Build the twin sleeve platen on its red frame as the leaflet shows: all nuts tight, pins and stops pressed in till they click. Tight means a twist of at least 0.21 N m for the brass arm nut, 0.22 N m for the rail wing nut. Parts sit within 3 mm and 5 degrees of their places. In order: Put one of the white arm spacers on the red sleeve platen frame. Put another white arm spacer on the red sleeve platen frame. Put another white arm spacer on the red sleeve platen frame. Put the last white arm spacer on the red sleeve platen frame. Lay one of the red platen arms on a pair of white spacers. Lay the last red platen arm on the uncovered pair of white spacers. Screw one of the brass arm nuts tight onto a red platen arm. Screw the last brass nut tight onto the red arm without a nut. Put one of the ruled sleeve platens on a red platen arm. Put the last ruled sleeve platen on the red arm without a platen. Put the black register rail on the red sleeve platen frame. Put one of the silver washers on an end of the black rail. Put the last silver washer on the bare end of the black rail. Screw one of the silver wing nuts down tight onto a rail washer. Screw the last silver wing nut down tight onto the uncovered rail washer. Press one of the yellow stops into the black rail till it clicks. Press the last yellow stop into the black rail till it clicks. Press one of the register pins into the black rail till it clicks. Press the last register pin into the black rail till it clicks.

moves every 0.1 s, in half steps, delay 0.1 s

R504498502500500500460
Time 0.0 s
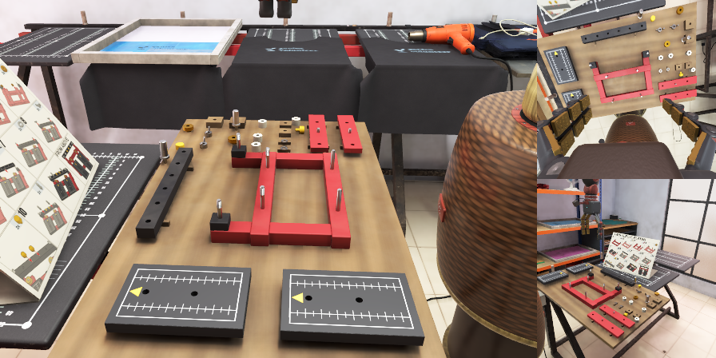C529 R505526432500600500520500598132e598411416

R501506509500500500460
R498518520500500500460
R491540539
R486562556
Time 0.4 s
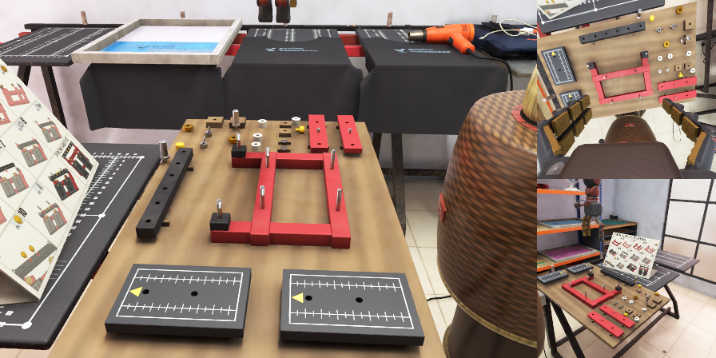C529 R504530436500600500520500598128e594412418

R482576568501500502460
R482582573501500502460
R483584575501500502460
R483584575501500502460
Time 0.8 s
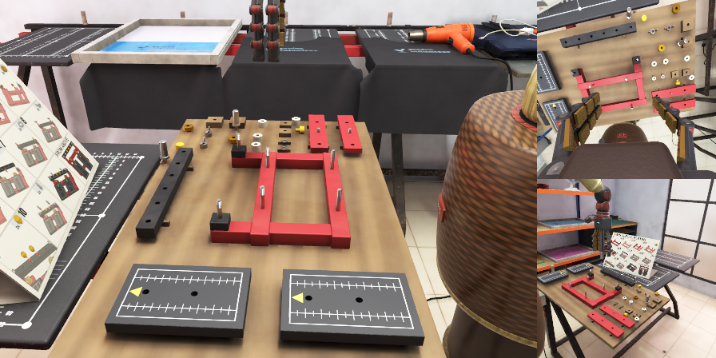C529 R500547450501600499520500598093e581418425

R482584576501500502460
R482584576501500502460
R481584574502500503460
R481584574502500503460
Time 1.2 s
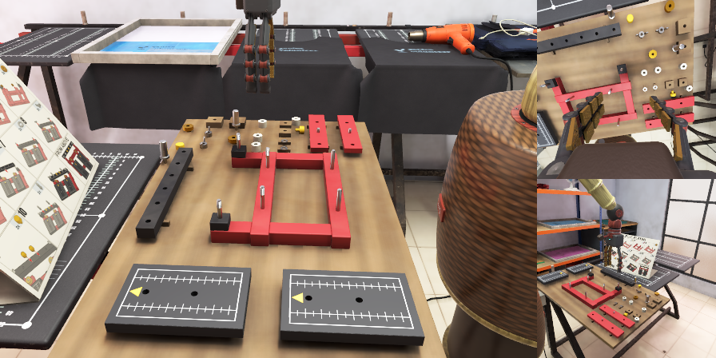C529 R495566466501600499520501598088e567427436

R485588569504500502460
R486592561503500501460
R490590544501500502462
R493582526
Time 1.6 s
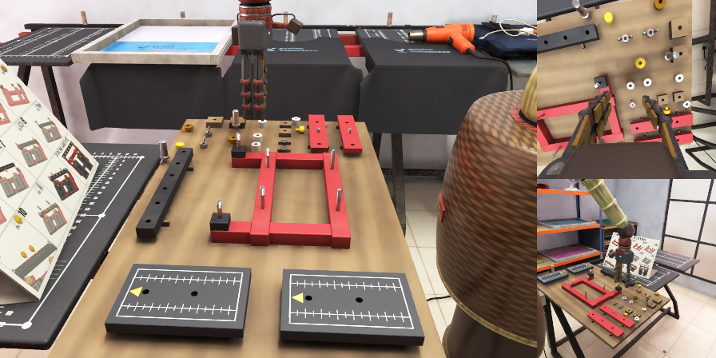C529 R492585478501600499521501598055e556440446

R499566510
R501546502
R502526499
hold
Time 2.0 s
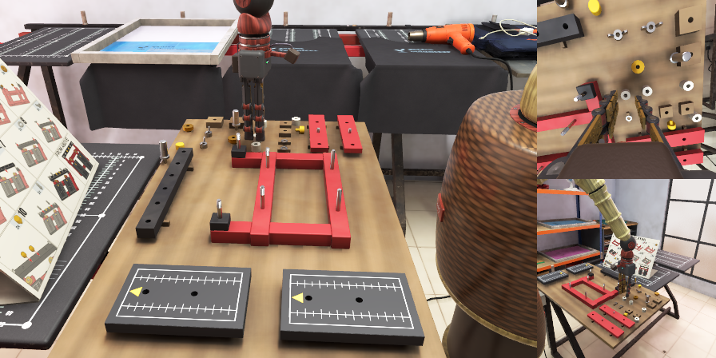C529 R491597480500600499521501598035e551447450

hold
hold
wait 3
R502494496
hold
